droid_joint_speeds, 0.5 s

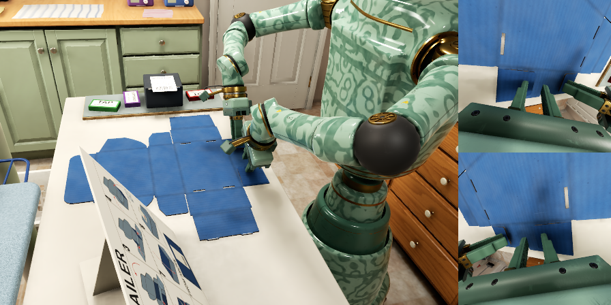R joints 73 39 -85 113 97 -71 91, 413 -52 31, 0 47 -88, 0 -88 -47, 27. L joints 92 37 -109 113 99 -52 88, 412 49 31, 0 -47 -89, 0 -89 47, 27. Torso joints 326. Base. Camera 691 795 606, -24 -79 -57, -97 25 6

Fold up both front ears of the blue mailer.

[0.36, -0.14, -0.15, 0.04, 0.25, -0.45, 0.42, 0.76, 0.32, -0.17, -0.09, 0.04, 0.24, -0.41, 0.34, 0.75, 0.000, 0.000, 0.000, 0.000]
